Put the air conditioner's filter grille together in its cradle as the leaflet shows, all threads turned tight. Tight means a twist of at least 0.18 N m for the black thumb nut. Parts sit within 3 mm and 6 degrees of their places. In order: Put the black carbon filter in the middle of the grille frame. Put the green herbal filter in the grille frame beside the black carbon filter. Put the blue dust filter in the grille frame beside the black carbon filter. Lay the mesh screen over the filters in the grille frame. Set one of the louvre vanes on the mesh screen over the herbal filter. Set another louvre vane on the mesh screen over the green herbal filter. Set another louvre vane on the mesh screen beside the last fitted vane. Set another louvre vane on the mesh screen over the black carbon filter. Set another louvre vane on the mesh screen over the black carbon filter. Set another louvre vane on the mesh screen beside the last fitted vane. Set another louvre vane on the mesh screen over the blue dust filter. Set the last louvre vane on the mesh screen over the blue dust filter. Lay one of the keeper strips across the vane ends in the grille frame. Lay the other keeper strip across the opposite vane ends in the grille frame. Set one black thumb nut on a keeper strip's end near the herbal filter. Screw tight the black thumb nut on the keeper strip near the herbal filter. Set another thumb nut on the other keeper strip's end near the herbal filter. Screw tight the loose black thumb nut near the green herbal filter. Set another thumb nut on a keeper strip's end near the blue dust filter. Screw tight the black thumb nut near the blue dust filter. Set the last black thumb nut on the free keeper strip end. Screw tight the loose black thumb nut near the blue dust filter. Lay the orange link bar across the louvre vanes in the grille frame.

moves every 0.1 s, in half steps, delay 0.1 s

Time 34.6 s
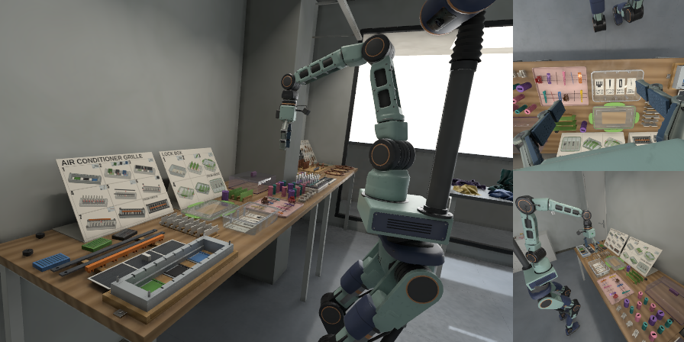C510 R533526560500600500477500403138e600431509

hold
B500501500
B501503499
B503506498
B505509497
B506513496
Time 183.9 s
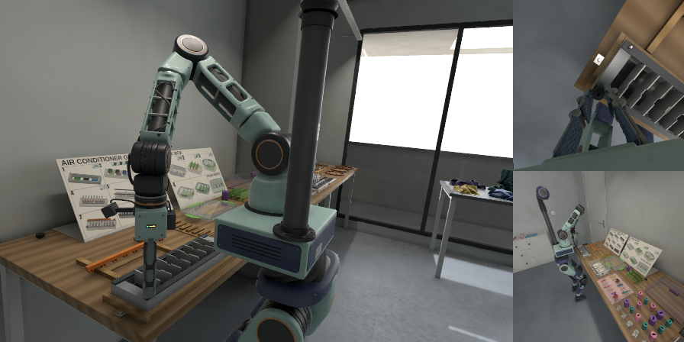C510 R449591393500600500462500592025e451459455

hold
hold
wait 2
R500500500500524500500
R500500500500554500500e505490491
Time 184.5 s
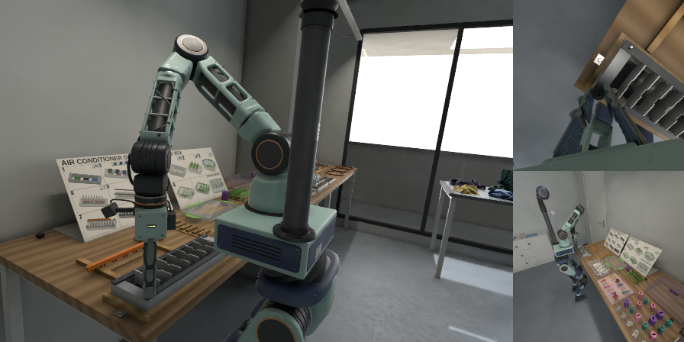C510 R449591393500600500462500593024e451459455

R500500500500582500500
R500500500500604500500
R502500499500614500500
R502500499500616500500e516476470
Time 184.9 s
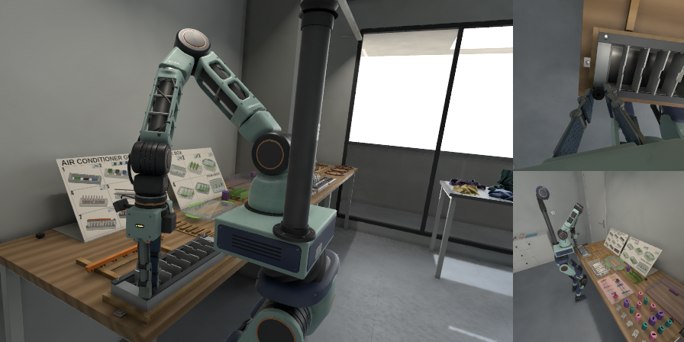C510 R449591393500600500519500598024e453455451

R499500498500618500500
R499500498499616498500
R499500498499616498500
R500500500500616500500
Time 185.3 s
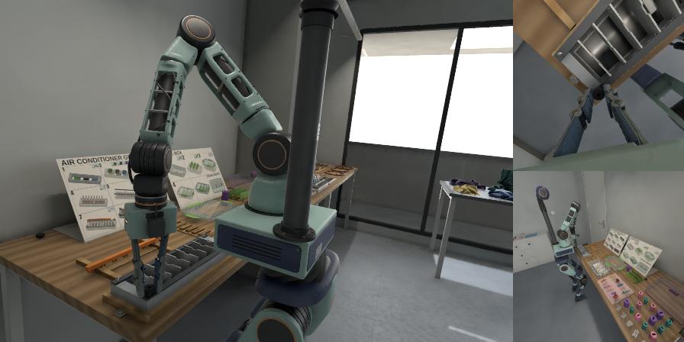C510 R449591393500600500588500548024e457450444

R500500500500616500500
R500500500500618500500
R499500498500618500500e519484462
R499500498500616500500
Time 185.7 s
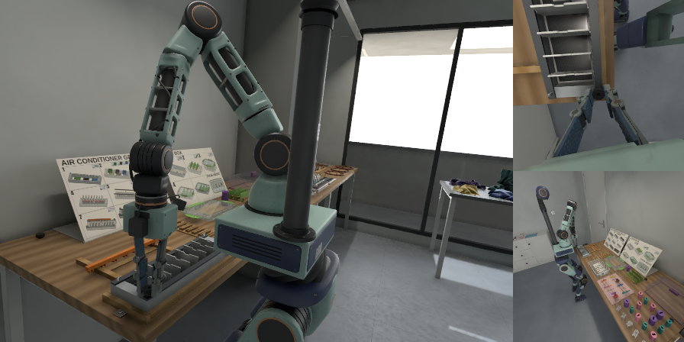C510 R450591393500600500593500463024e462445434

R499500498500616500500
R498502501500616500500
R498502501500616500500
R498502501500616500500
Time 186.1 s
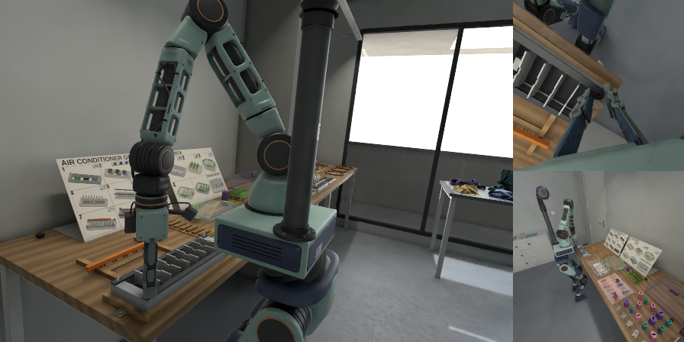C510 R450592393500600500530500405024e466442426

R498502501498616501500
R498502501498614501500
R498502501500616500500e513496475
R500502500499614498500
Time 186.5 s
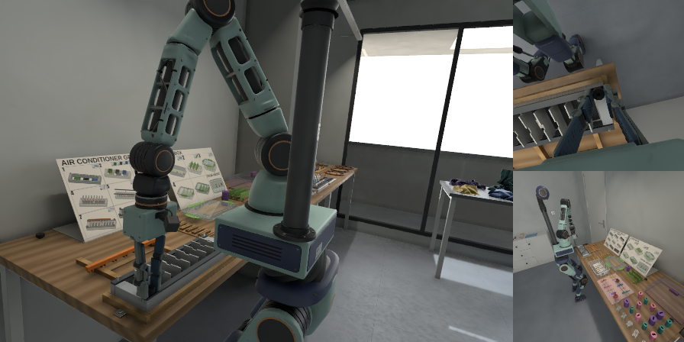C510 R449592393500600500445500416024e470440418

R501502502500616500500
R501502502500616500500
R501502502500616500500
R501502502500612500500
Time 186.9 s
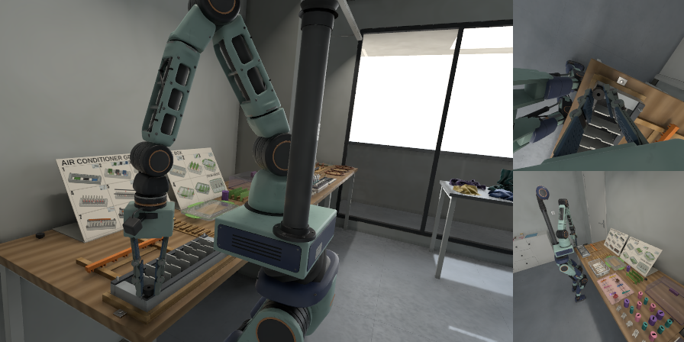C510 R449592393500600500401500489024e473439413

R503502501500590500500
R503502501500564500512
R503502501502534499500
hold
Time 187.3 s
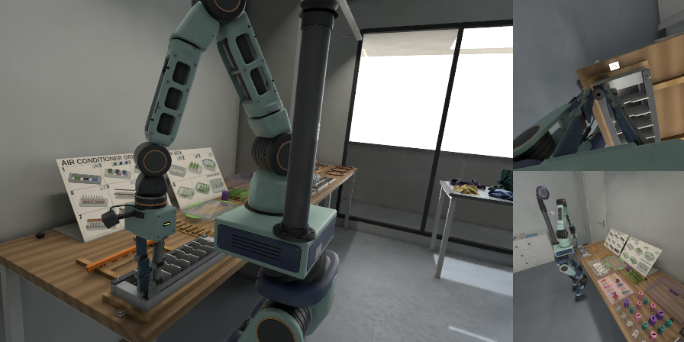C510 R449592393500600500416500554025e476439408

R500500500500500500500
hold
hold
hold
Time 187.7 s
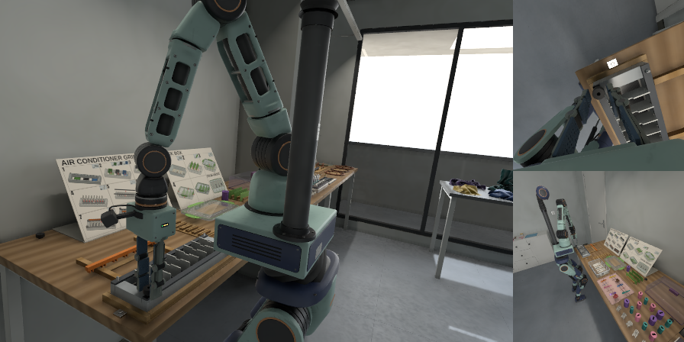C510 R449592393500600500419500559036e476439407

R500500500500476500500
R500500500500448500500
R500500500500418500500
R500500500500394500500
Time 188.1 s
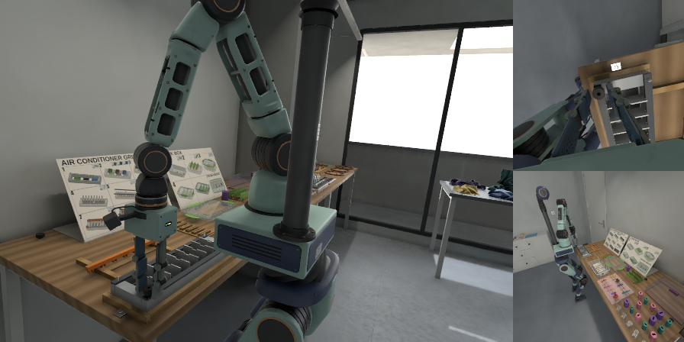C510 R449592393500600500406500535036e476439408

R500500500500386500500
R500500500500384500500
R500500500500384500500
R500500500500384500500e481504534
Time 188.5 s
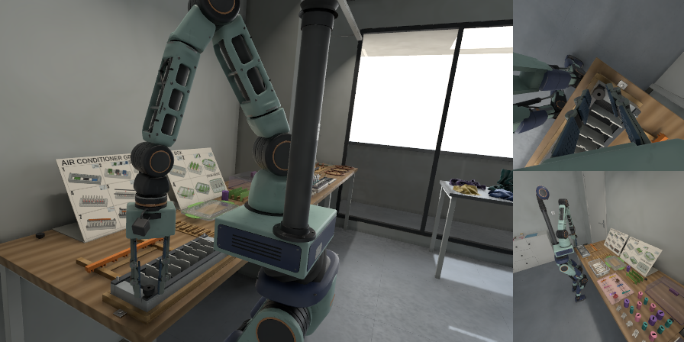C510 R449592393500600500413500452036e473440414

R500500500500384500500
R500500500500384500500
R500500500500386500500
R500500500500386500500e479510537
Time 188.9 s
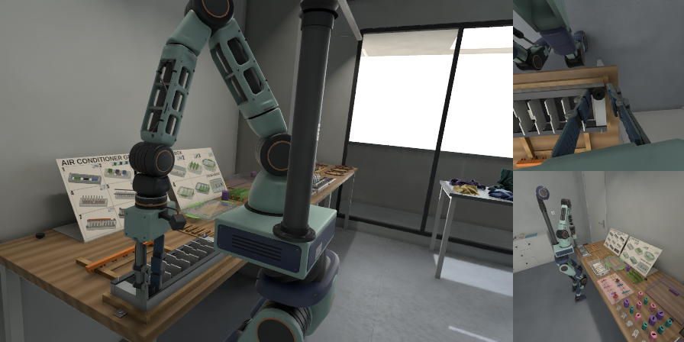C510 R450592393500600500482500402036e469440421

R500500500500386500500
R500500500500386500500
R500500500500384500500
R500500500500384500500e476516540
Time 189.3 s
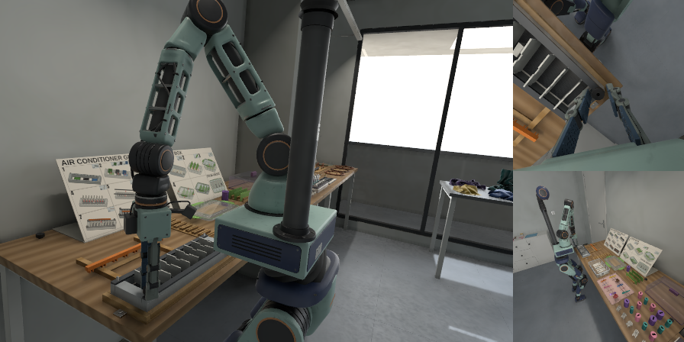C510 R449592393500600500564500423036e465443428

R498500501501384502500
R500502500501382502500
R500502500500386500500
R500500500500386500500e475526545
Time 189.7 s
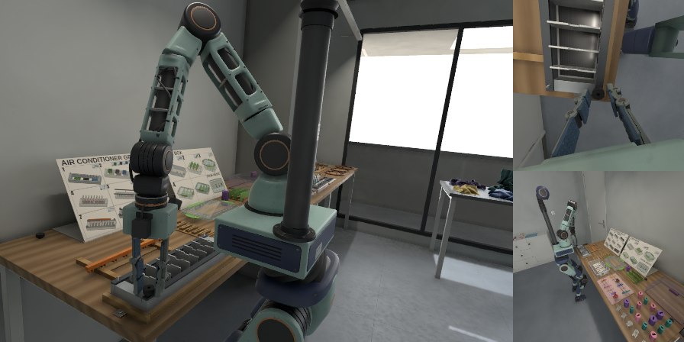C510 R450592393500600500600500501036e460446436

R500500500500384500500
R500500500500382500500
R500500500500384500500
R500500500501386502500
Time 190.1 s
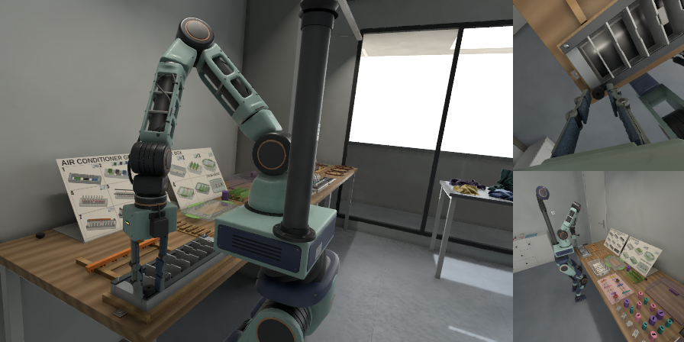C510 R449592393500600500563500578036e455452446

R500500500501384502500e481528532
R500500500500386500500
R500500500500408500500
R500500500500434500464
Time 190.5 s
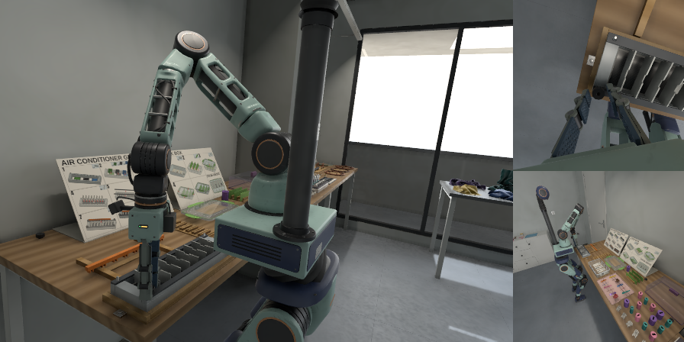C510 R449592393500600500484500599036e451457453

R500500500500466500500
hold
hold
R500500500500500500500
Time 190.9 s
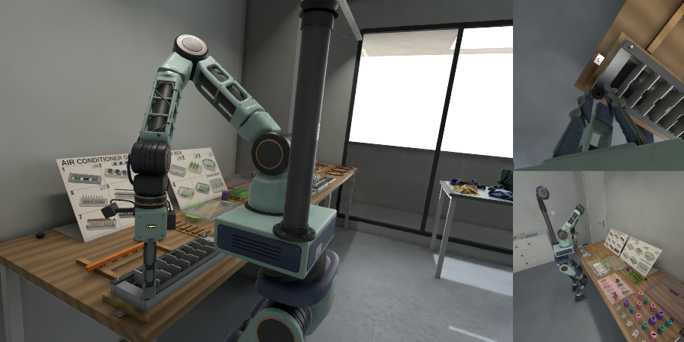C510 R449592393500600500462500593025e451459455

hold
hold
hold
R500500500500524500500
R500500500500552500500
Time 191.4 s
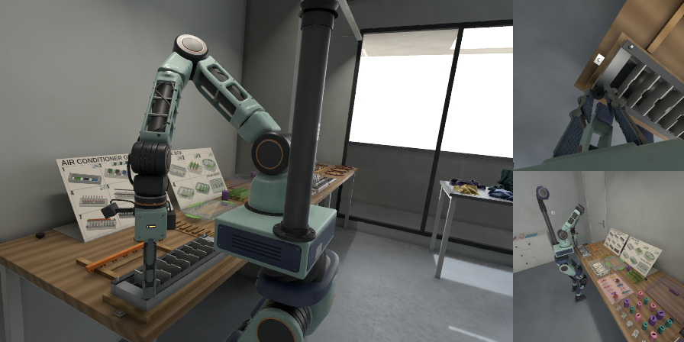C510 R449592393500600500464500593024e451459455

R500500500500582500500e509484481
R500500500500606500500
R500500500500616500500
R500502500500618500500
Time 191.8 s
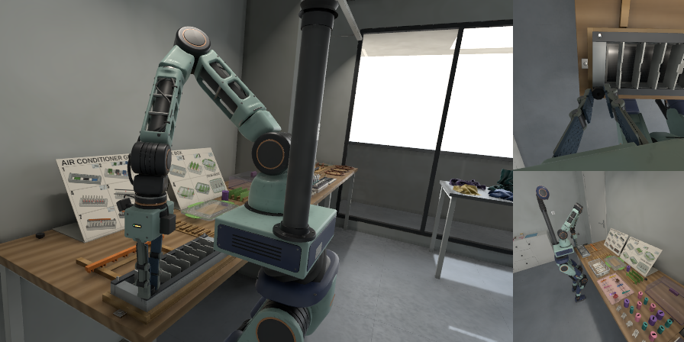C510 R449592393500600500530500595024e453455451

R500502500499616498500
R502502499499614498500e518480471
R502502499500614500500
R502502499500614500500
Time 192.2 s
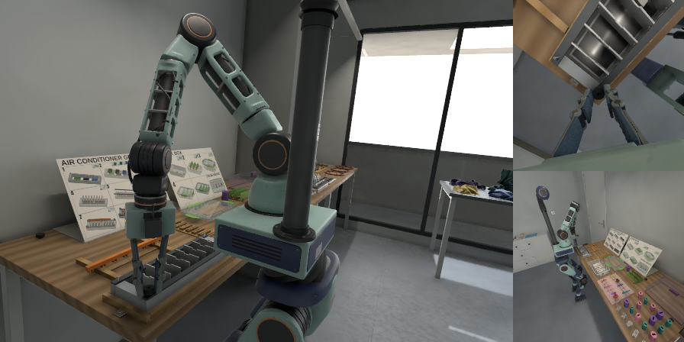C510 R449592393500600500592500538024e457450443

R502502499500618500500
R502502499500618500500e517482463
R502502499499616498500
R500502500499614498500
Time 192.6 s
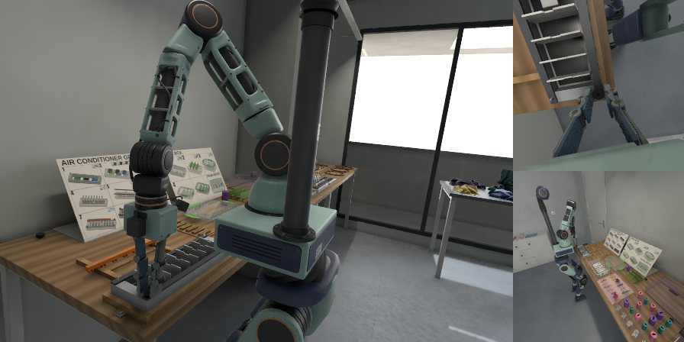C510 R449592393500600500588500452024e461445435

R500502500500614500500
R500502500500618500500
R500502500499616498500
R500502500499616498500
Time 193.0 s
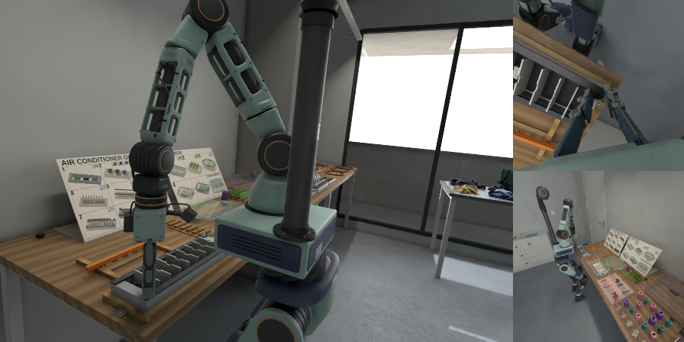C510 R449592393500600500519500402024e466442426

R500502500500614500500
R500502500500614500500
R500502500500616500500
R500502500500616500500e515496472
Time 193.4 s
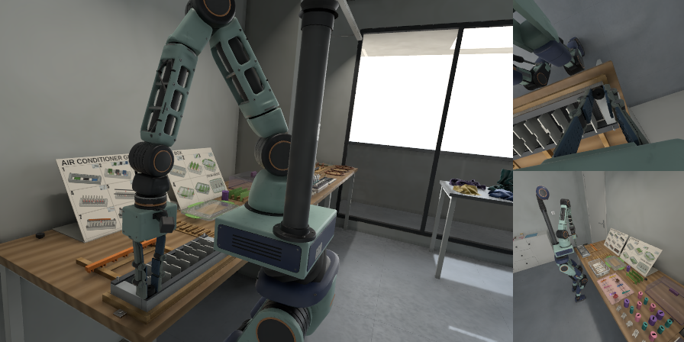C510 R449592393500600500437500422024e470440419

R500502500500616500500
R500502500500616500500
R500502500500616500500
R500502500500614500500
